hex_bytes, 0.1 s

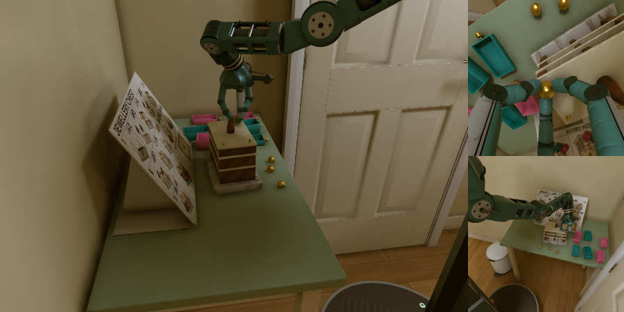R 5 381 916, 0 100 0, -75 0 -66, 17, tips 0 -16 152, 15 9 152, -14 8 152. Base. Camera 1331, 0 49 87, 100 1 0

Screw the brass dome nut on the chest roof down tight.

8027EF7EF7FD8005E3E16800800800800800800800800800800800800
